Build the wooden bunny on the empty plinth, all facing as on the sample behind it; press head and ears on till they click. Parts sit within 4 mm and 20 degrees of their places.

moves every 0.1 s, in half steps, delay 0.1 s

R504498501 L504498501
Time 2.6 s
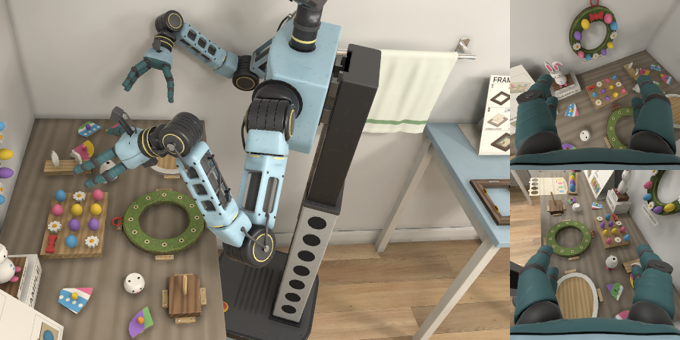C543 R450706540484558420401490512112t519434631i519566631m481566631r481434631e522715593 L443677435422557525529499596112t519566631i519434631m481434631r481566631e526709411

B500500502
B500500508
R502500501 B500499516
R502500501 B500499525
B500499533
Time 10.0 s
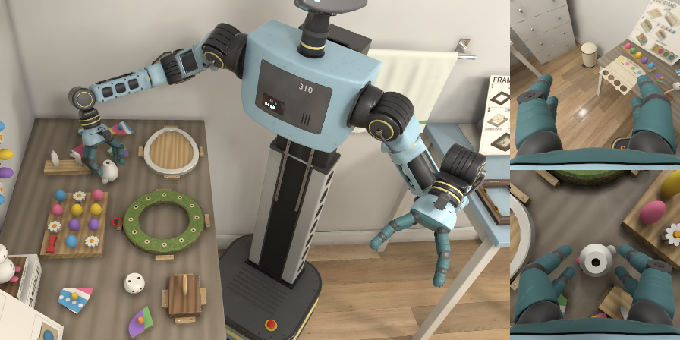C543 R420765518533589469431500427055t519464631i519535631m481535631r481465631e467705573 L598677383453557433418499557112t519566631i519434631m481434631r481566631e647709454

Ri500514501m500515501r500486501
Ri500512501m500512501r500488501
Ri500505500m500505500r500495500
Rm500501500r500499500
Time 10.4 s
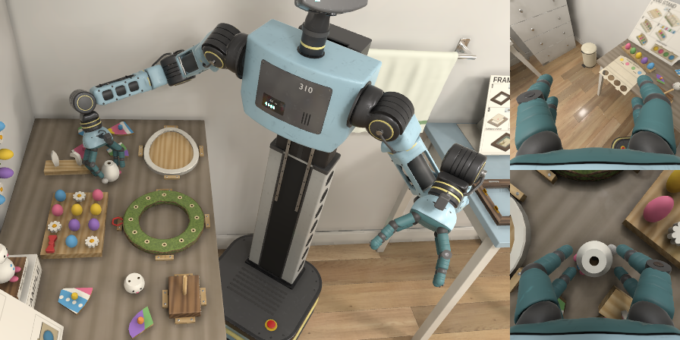C543 R420767518533589469431500427061t519462631i519538631m481539631r481461631e467706573 L598677383453557433418499557112t519566631i519434631m481434631r481566631e647709454

R502498501500504500500t500505500i500495500m500495500r500505500
R506496500499510502500
R507496498499514502500t500505500i500495500m500495500r500505500
Rt500505500i500495500m500495500r500505500
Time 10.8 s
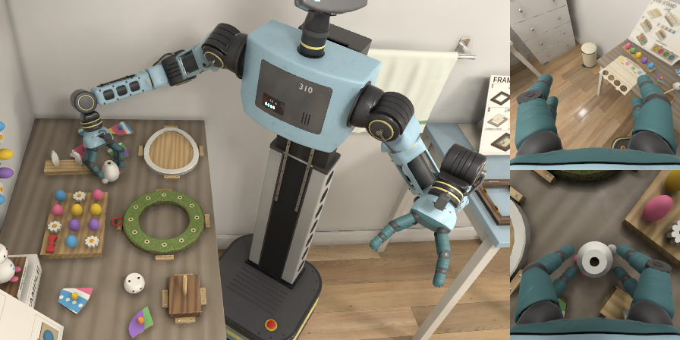C543 R420767518532589468429500429055t519465631i519536631m481536631r481464631e468706573 L598677383453557433418499557112t519566631i519434631m481434631r481566631e647709454

Rt500505500i500495500m500495500r500505500
Rt500505500i500495500m500495500r500505500
Rt500505500i500495500m500495500r500505500
Rt500505500i500495500m500495500r500505500
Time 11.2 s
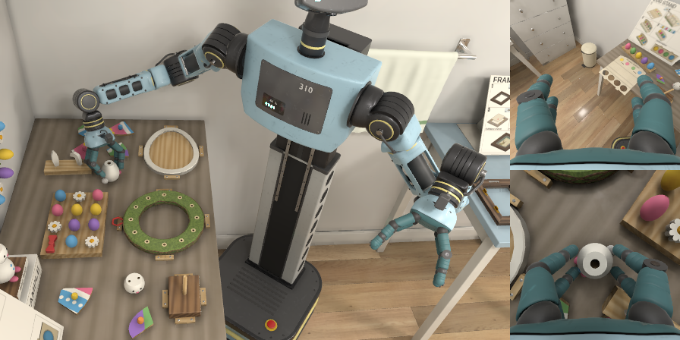C543 R421767518530589467427499432045t519471631i519531631m481531631r481469631e469707574 L598677383453557433418499557112t519566631i519434631m481434631r481566631e647709454

Rt500505500i500495500m500495500r500505500
Rt500505500i500495500m500499500r500501500
Rt500499500i500495500m500501500r500499500
Rt500504499i500493499m500492499r500507499
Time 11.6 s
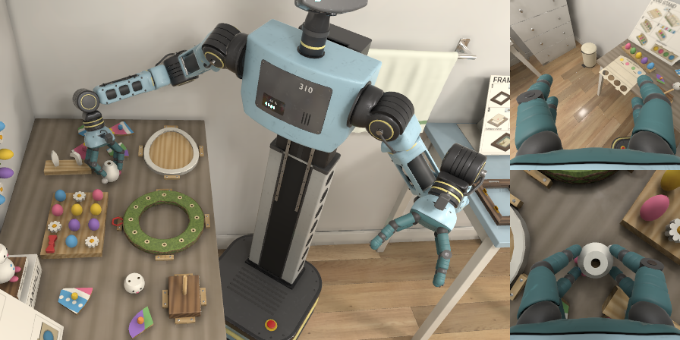C543 R421767518530589466427499432037t519475631i519527631m481529631r481471631e469707574 L598677383453557433418499557112t519566631i519434631m481434631r481566631e647709454

Rt500509497i500487496m500484496r500515496
Rt500511497i500487496r500516496
hold
Rt500509498
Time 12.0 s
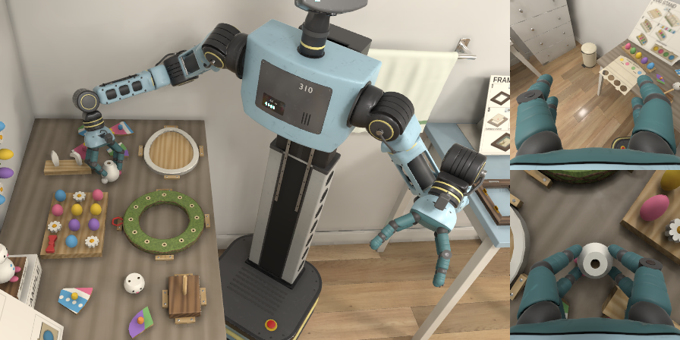C543 R421767518530589467427499432033t519476631i519525631m481527631r481473631e469707574 L598677383453557433418499557112t519566631i519434631m481434631r481566631e647709454

R502486501500502500500
R502466501500504500500
R502434501500512500500
R504402500500520500500
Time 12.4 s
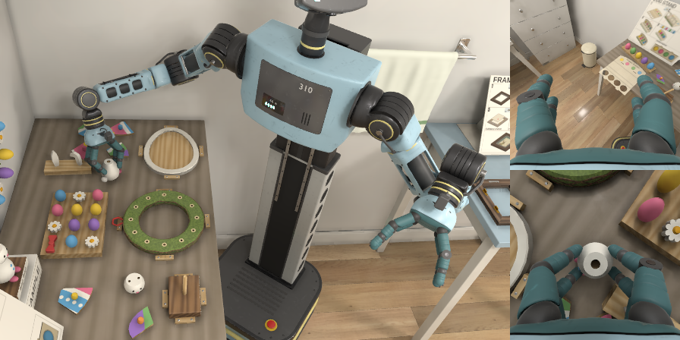C543 R421764518530589466426499433033t519476631i519525631m481527631r481473631e470706575 L598677383453557433418499557112t519566631i519434631m481434631r481566631e647709454

R518386488500528500500i500487496m500486496r500514496
R538386463500536500500t499510497i500485496m500484496r500516496
R561408438500540500500t499512497i500483495m500482495r500518495
R580436415499540497500t499512496i500482494m500481494r500519494
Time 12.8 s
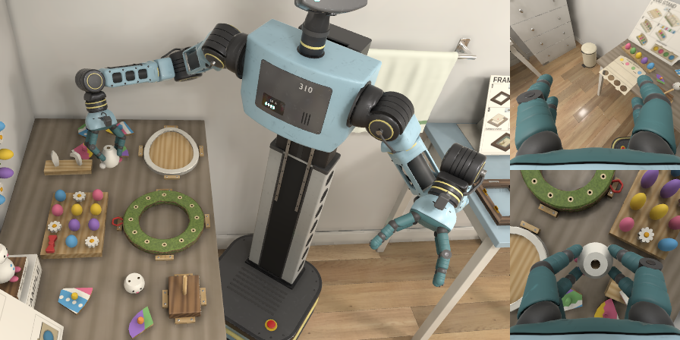C543 R424747514523590462416499446033t519476631i519525631m481527631r481474631e472705578 L598677383453557433418499557112t519566631i519434631m481434631r481566631e647709454

R592462401499538497500
R597478394498536499500
R598486390498534499500
R600488391496534499500
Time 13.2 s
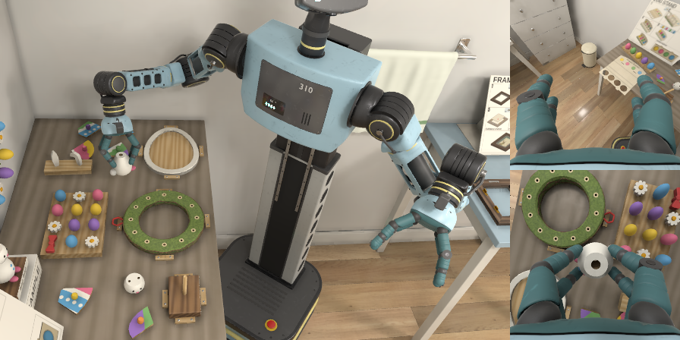C543 R437741499515590459406499465032t519477630i519525631m481527631r481474630e478709577 L598677383453557433418499557112t519566631i519434631m481434631r481566631e647709454

R601488389496534499500
R600488391496534499500
R601488389496534499500
R601488389496534499500
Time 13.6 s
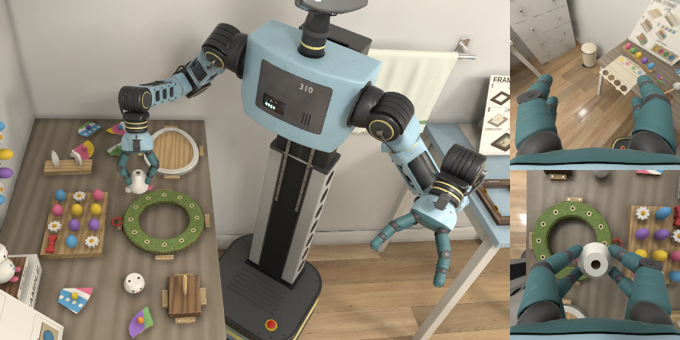C543 R453739481507590457401499483032t519477630i519525631m481527631r481474630e479714572 L598677383453557433418499557112t519566631i519434631m481434631r481566631e647709454

R601488389496534499500
R599488388496534499500
R598490390497534501500
R600490391497534501500
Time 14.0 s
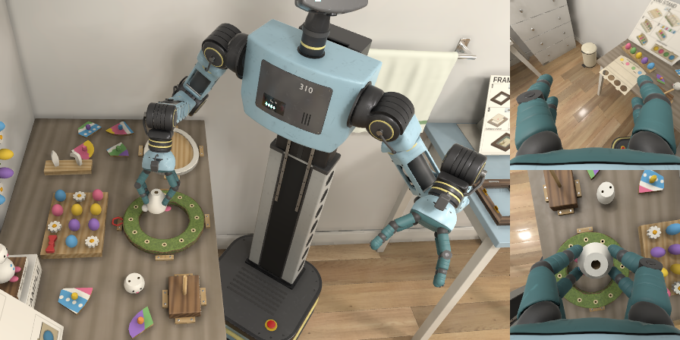C543 R468738463499590456400500502032t519477630i519525631m481527631r481474630e478721558 L598677383453557433418499557112t519566631i519434631m481434631r481566631e647709454

R600488391497534501500
R603488390498532499500
R599488393498532499500
R595488398498530499500
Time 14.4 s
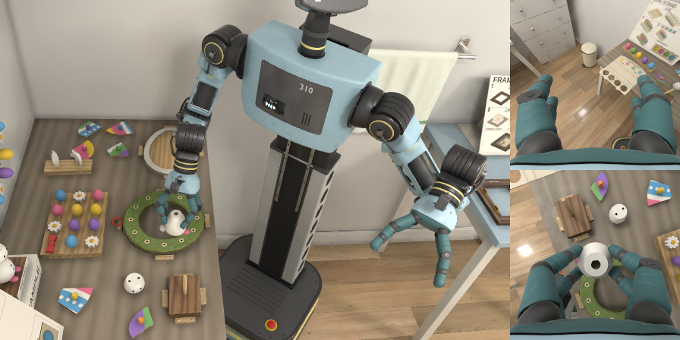C543 R483737445490590457402499521032t519477630i519525631m481527631r481474630e484727537 L598677382453558433418499557112t519566631i519434631m481434631r481566631e647709454

R584488410497526501500
R567490432497520501500
R545492455497514501500
R524494477
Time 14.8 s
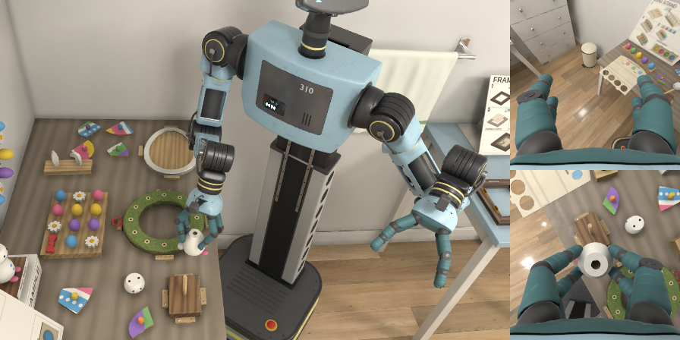C543 R496736431483589459406499535032t519477630i519525631m481527631r481474630e493727519 L598677382453557433418499557112t519566631i519434631m481434631r481566631e647709454

hold
hold
R500498500498500499500
hold
R498500499
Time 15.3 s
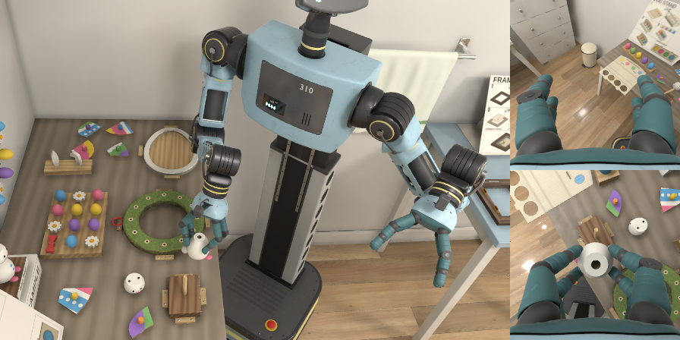C543 R498735428482589458407499538032t519477630i519525631m481527631r481474630e495726516 L598677382453557433418499557112t519566631i519434631m481434631r481566631e647709454

R491502484501498498500
R481506465503494499500
R472510444507492498500
R466512433508490497500
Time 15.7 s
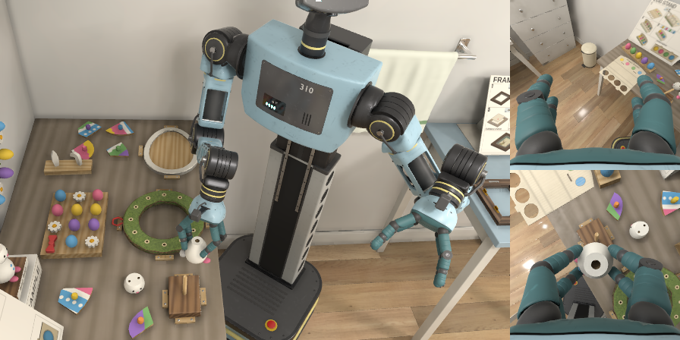C543 R496736425484590459407499536032t519477630i519525631m481527631r481474630e495725514 L598677383453557433418499557112t519566631i519434631m481434631r481566631e647709454

R470510439507492498500
R477506455505494498500
R486508475e487488478
R493514491500498500500
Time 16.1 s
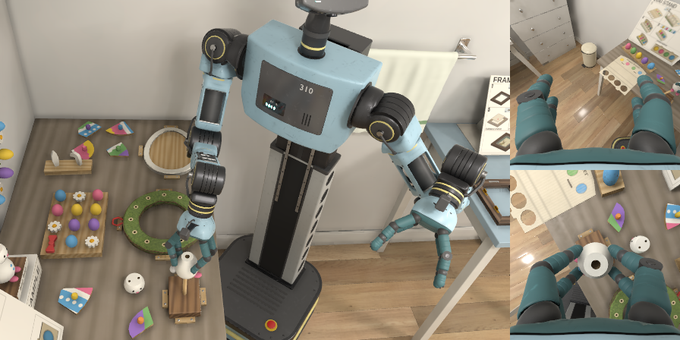C543 R492738415486592462405499532032t519477630i519525631m481527631r481474630e493722505 L598677382453557433418499557112t519566631i519434631m481434631r481566631e647709454

R498520499
R499526502
R499538502
R499552502
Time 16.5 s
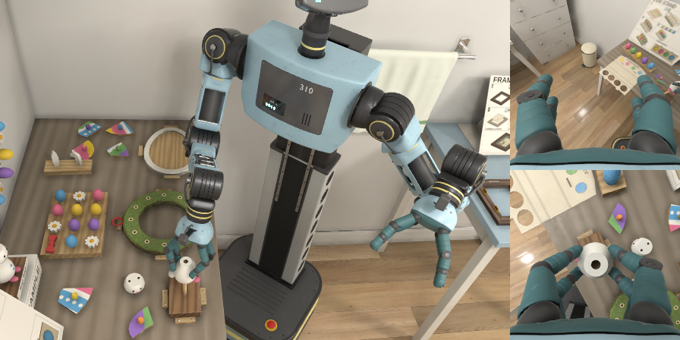C543 R491742414486592462405499531032t519477630i519525631m481527631r481474630e492721505 L598677382453557433418499557112t519566631i519434631m481434631r481566631e647709454

R499564502
R499570502
R499568504
R499562504
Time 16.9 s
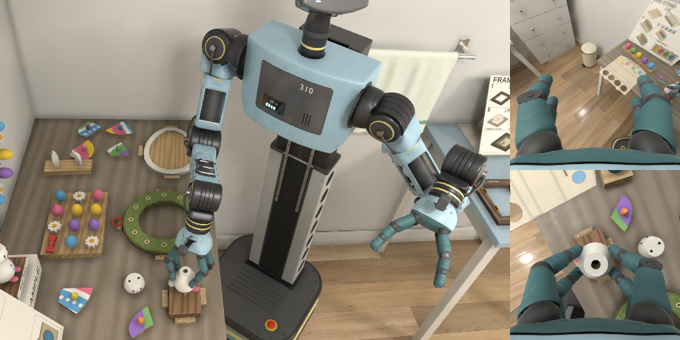C543 R491752414486592462405499532032t519477630i519525631m481527631r481474630e493723508 L598677382453557433418499557112t519566631i519434631m481434631r481566631e647709454

R500550504
R501538503
Rt499511497i501482494m501480494r501518495
R499510502
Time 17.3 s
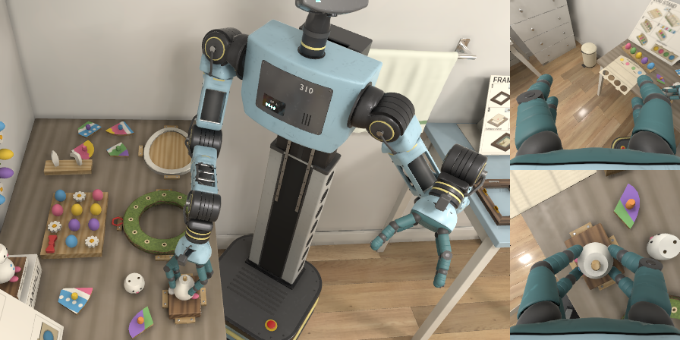C543 R491760414486592462405499532032t519477630i519525631m481527631r481474630e494724510 L598677382453557433418499557112t519566631i519434631m481434631r481566631e647709454

hold
R499502504
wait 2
Rt500506499i500491498m500490498r500509498
Rt500499500i500500501m500499500r500499500
Rt500498500i500502500m500502500r500498500
Rt500496500i500504500m500504500r500496500
Rt500489500i500510500m500511500r500490500
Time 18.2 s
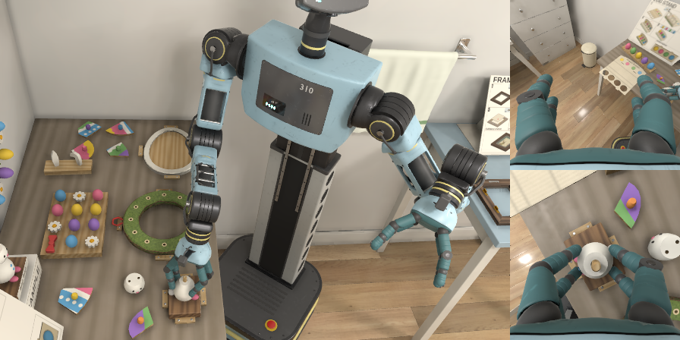C543 R491761414486591462405499531037t519474631i519527631m481529631r481472631e494724510 L598677382453557433418499557112t519566631i519434631m481434631r481566631e647709454

Rt500477500i500522500m500522500r500478500
Rt500481500i500518500m500516500r500483500
Rt500489500i500511500m500509500r500490500
Rt500498500
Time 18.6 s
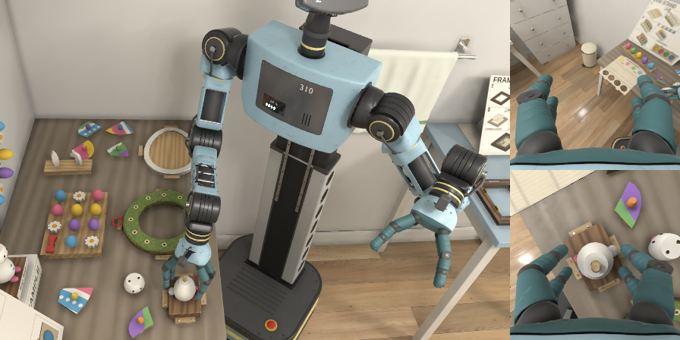C543 R491761414486592462405499531075t519454631i519545631m481546631r481455631e494724510 L598677382453557433418499557112t519566631i519434631m481434631r481566631e647709454

hold
R499488502
R499470502500502500500
R497442503497508501500e495496492
R492414505492514503500
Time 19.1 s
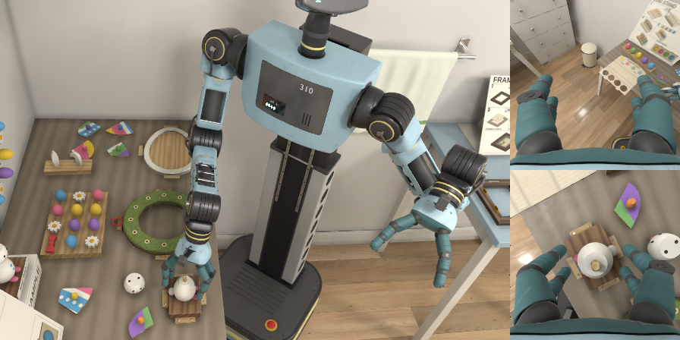C543 R491760414486592462405499532076t519454631i519546631m481546631r481454631e494724510 L598677382453557433418499557112t519566631i519434631m481434631r481566631e647709454

R471406514489522506500
R439416526486526508500
R407440535486528508500
R387464542486528508500
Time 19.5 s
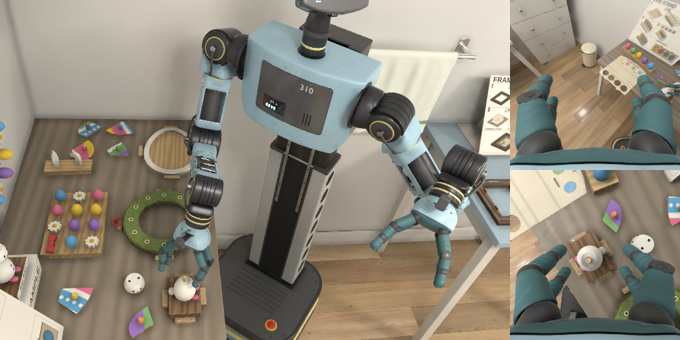C543 R487746416480589459409498541076t519454631i519546631m481546631r481454631e493724510 L598677382453557433418499557112t519566631i519434631m481434631r481566631e647709454

R382496538486530508500e466508545
R387530527484530509500
R407560509484530509500
R434582494486528508500
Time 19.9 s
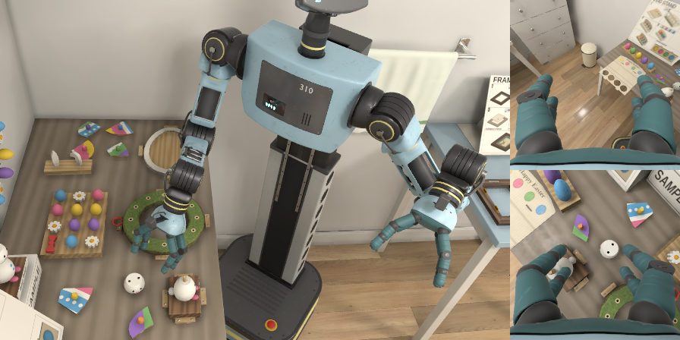C543 R469743421470585456417499555076t519454631i519546631m481546631r481454631e488725516 L598677382453557433418499557112t519566631i519434631m481434631r481566631e647709454

R458584486489522506500
R476572484492516505500
R487550489494510504500
R495528496
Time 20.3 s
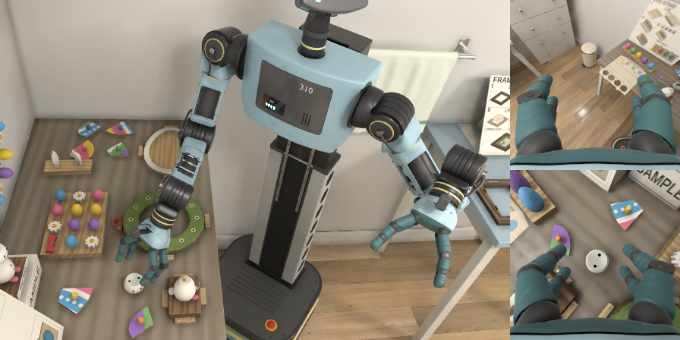C543 R460756419461581456425500566076t519454631i519546631m481546631r481454631e489726519 L598677382453557433418499557112t519566631i519434631m481434631r481566631e647709454

hold
R499504502
hold
hold
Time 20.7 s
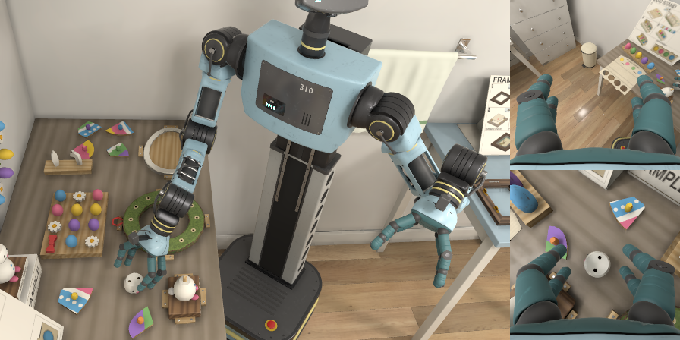C543 R459759419459580456426500568076t519454631i519546631m481546631r481454631e489726519 L598677382453557433418499557112t519566631i519434631m481434631r481566631e647709454

hold
hold
hold
R499498504
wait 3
R498512506t500505500i500496500m500496500r500506500
R497526507
R496540509t500505500i500496500m500496500e496502509
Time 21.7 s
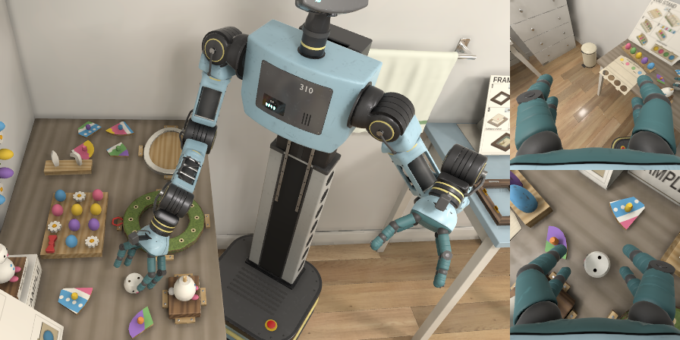C543 R459760419459580456426500568075t519454631i519546631m481546631r481455631e489726519 L598677382453557433418499557112t519566631i519434631m481434631r481566631e647709454

R497546507t500505500i500496500m500496500r500505500e496502509
R497544507i500496500m500495500e497500507
R500534504i500496500e499500504
R500522504t500504500i500494500m500494500r500507500
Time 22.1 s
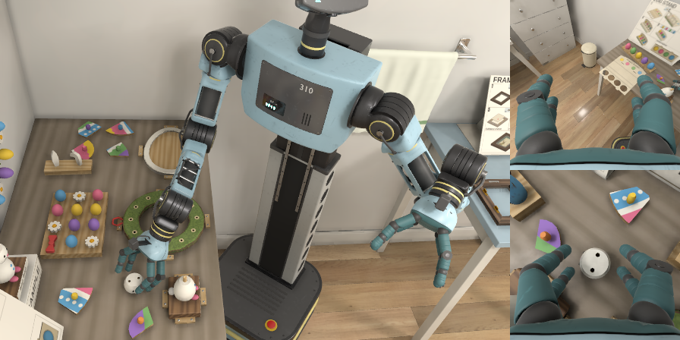C543 R459767420459580456426500568064t519461631i519541631m481541631r481461631e489726520 L598677382453557433418499557112t519566631i519434631m481434631r481566631e647709454

Rt500514498i500480497m500481497r500521497
Rt499500500i500499500m500499500r500499500
Rt500497500r500495500
hold
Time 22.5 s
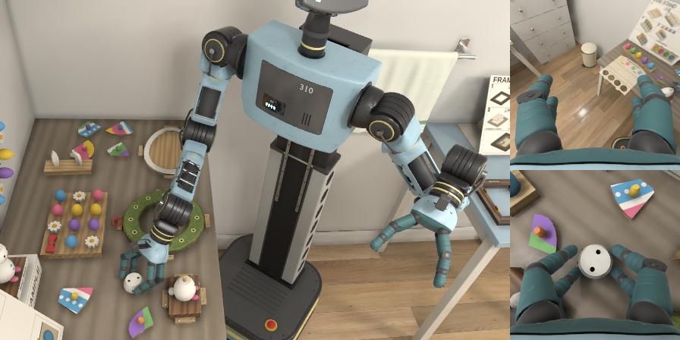C543 R459770420459580456426500568043t519470630i519529630m481529630r481473630e489726521 L598677382453557433418499557112t519566631i519434631m481434631r481566631e647709454

hold
Rt500499500
Rt500505500i500495500m500495500r500505500
R497500501500498500500i500495500m500495500
R497502503t500505500
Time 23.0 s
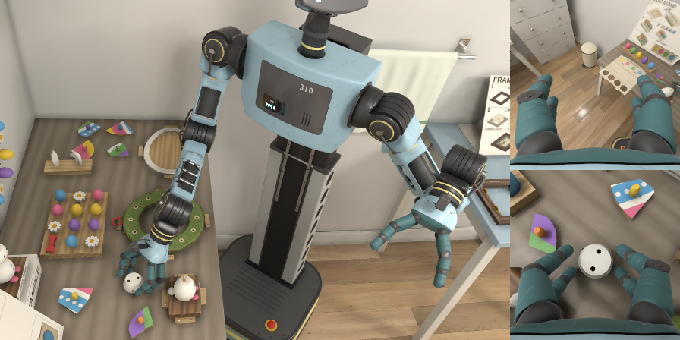C543 R459770420459580456426500568057t519464631i519537631m481537631r481464631e489726521 L598677382453557433418499557112t519566631i519434631m481434631r481566631e647709454

Rt500505500i500495500m500495500r500505500
Rt500505500i500495500m500495500r500505500
Rt500505500i500495500m500495500r500505500
Rt500505500i500494500m500495500r500505500
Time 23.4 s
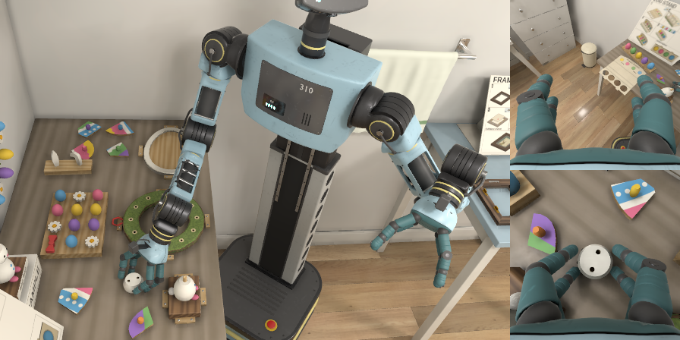C543 R458770420460580455426500567044t519470631i519531631m481531631r481470631e489726521 L598677382453557433418499557112t519566631i519434631m481434631r481566631e647709454

Rt500505500i500494500m500494500r500505500
Rt500505500i500494500m500494500r500505500
Rt500507499i500489497m500488497r500511498
R499490502500496500500t500521491i500467485m500467485r500532486
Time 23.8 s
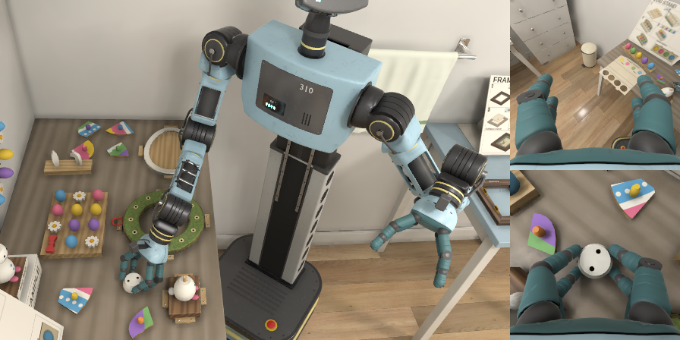C543 R458770420460580455426500567036t519475631i519526632m481527632r481473631e489726521 L598677382453557433418499557112t519566631i519434631m481434631r481566631e647709454

R499474502500490500500t500533482i500451468m500451468r500548469
R499458502500480500500t499536479i500449462m500449462r500551463
R502450505500470500500t499534481i500450463m500449463r500550464
R508448507500460500500r500549465
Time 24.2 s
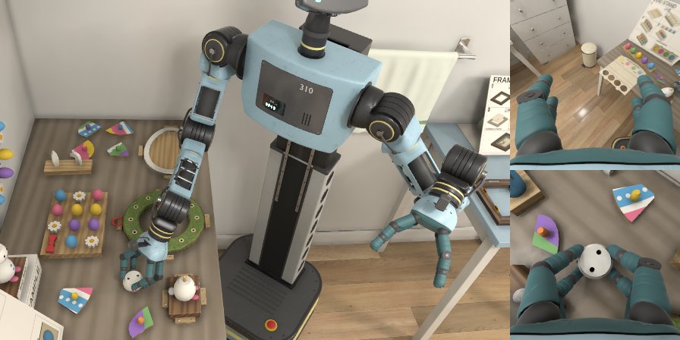C543 R458767420462580454423500563029t520478629i519524631m481525631r481476630e487726522 L598677382453557433418499557112t519566631i519434631m481434631r481566631e647709454

R516452508500454500500t499533482
R524454509498452499500
R530458512498452499500
R534460513500452500500
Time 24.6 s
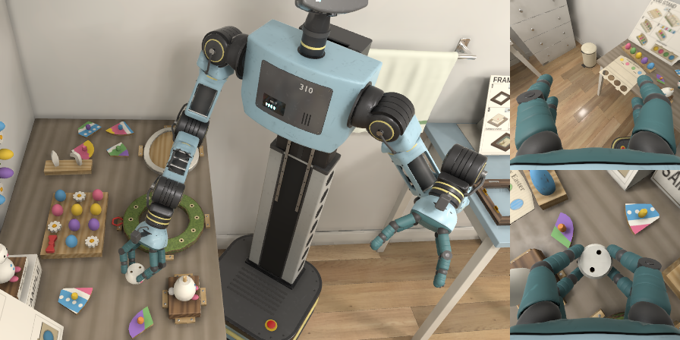C543 R461759421473580446410500544029t520478629i519524631m481524631r481476630e482726526 L598677382453557433418499557112t519566631i519434631m481434631r481566631e647709454

R535460514500452500500e457486522
R537462514500452500500
R537462514501452498500
R537462514501452498500
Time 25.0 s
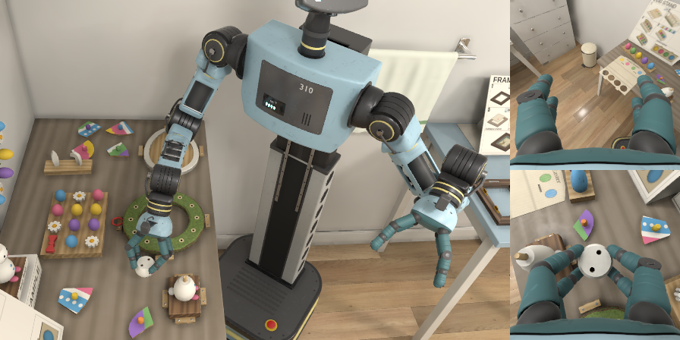C543 R467753422488580441402499519029t520478629i519524631m481524631r481476630e476724530 L598677382453557433418499557112t519566631i519434631m481434631r481566631e647709454

R538462513501452498500
R538462513500452500500
R540464513500452500500
R540462513500452500500
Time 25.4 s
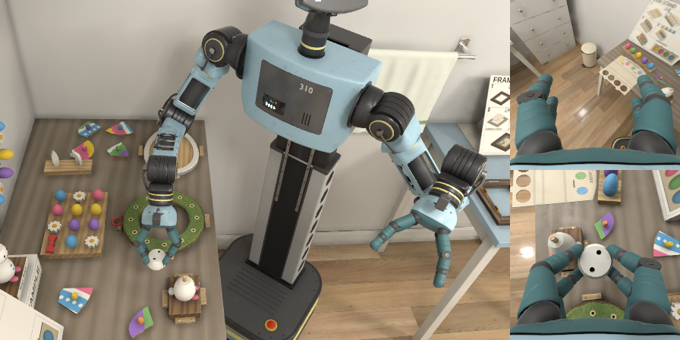C543 R473747424504580440400500492029t520478629i519524631m481524631r481476630e470721531 L598677382453557433418499557112t519566631i519434631m481434631r481566631e647709454

R540462513501452498500
R538464513501454498500
R534468511501458498500
R526474510501468498500
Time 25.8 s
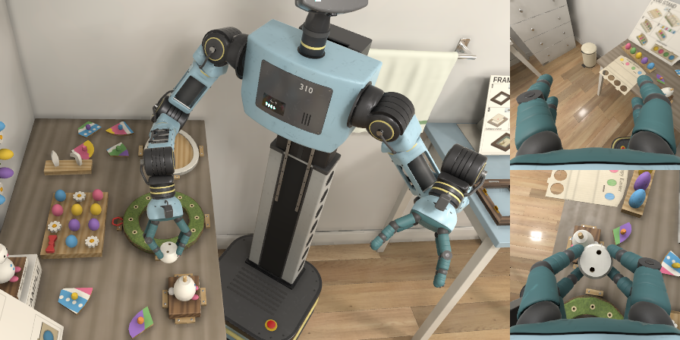C543 R480741426520580443406499466029t520478629i519524631m481524631r481476630e466719530 L598677382453557433418499557112t519566631i519434631m481434631r481566631e647709454

R515484506500480500500
R507492505
R501496503498496499500
hold
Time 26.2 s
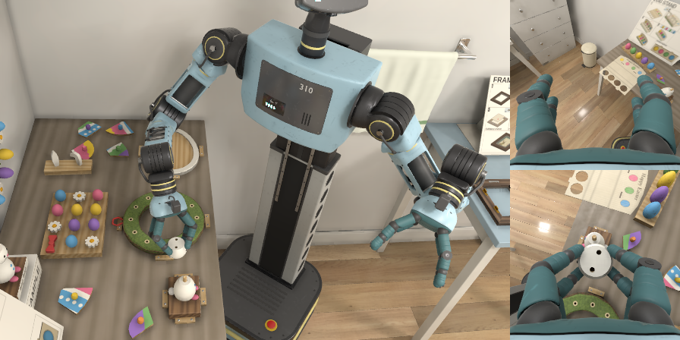C543 R484738427528580447411500453029t520478629i519524631m481524631r481476630e464717529 L598677382453557433418499557112t519566631i519434631m481434631r481566631e647709454

hold
hold
R510504487502500501500
R519510467505498504500
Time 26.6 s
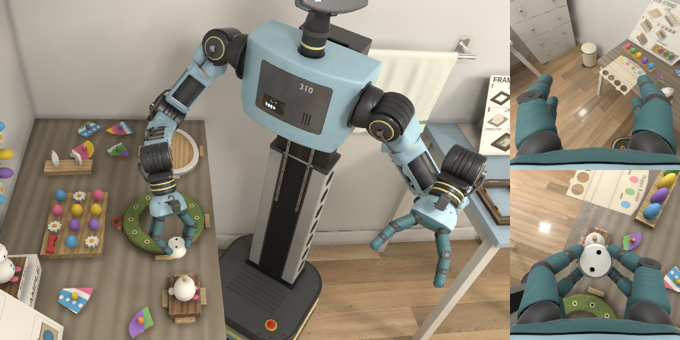C543 R484738427528580447412500453029t520478629i519524631m481524631r481476630e464717529 L598677382453557433418499557112t519566631i519434631m481434631r481566631e647709454

R531516448507496505500
R536518439507496505500
R532516446505496504500
R524512460503498503500
